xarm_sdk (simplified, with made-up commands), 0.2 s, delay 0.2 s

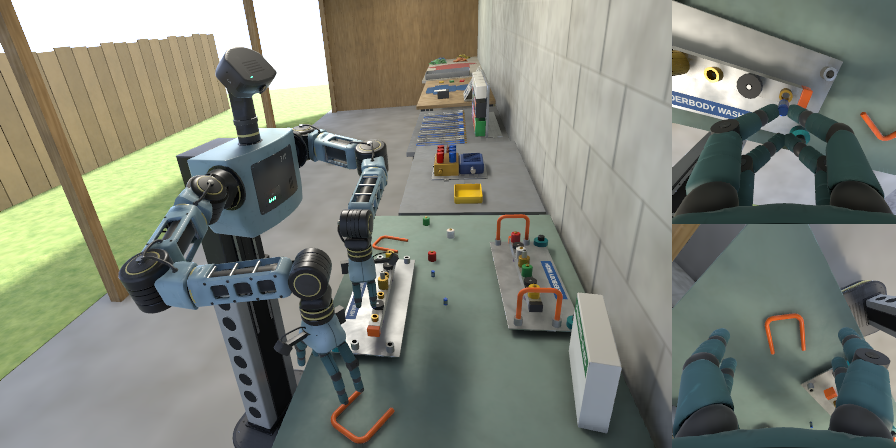R 459 -417 1019, 0 1 -100, -91 42 0, 112, tips 18 -65 131, 19 65 131, -19 65 131, -19 -65 131. L 409 -124 966, 0 1 -100, 47 -88 -1, 6, tips 18 10 130, 19 -12 131, -19 -4 130, -19 6 130. Base. Camera 797 -918 1607, -44 79 -43, 89 43 -12
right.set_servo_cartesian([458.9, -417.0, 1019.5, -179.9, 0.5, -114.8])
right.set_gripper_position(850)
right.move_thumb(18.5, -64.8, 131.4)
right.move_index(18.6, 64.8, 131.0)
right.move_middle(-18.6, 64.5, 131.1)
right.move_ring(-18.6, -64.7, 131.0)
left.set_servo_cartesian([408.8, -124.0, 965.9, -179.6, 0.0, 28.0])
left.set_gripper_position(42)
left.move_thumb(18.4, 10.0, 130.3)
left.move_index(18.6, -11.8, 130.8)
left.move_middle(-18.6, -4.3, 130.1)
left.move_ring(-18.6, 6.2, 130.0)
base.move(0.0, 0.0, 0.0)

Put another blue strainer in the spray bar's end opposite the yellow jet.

right.set_servo_cartesian([459.0, -416.8, 1019.5, -179.9, 0.5, -114.8])
right.move_thumb(18.5, -64.1, 131.0)
right.move_index(18.6, 64.2, 131.0)
right.move_middle(-18.6, 64.6, 130.7)
right.move_ring(-18.6, -64.8, 130.9)
left.set_servo_cartesian([410.3, -125.2, 949.1, -180.1, -0.2, 28.1])
left.set_gripper_position(0)
left.move_thumb(18.4, -3.7, 123.6)
left.move_index(18.6, 11.0, 118.9)
left.move_middle(-18.6, 15.5, 118.3)
left.move_ring(-18.6, -13.7, 119.0)
base.move(0.1, 0.0, 0.0)
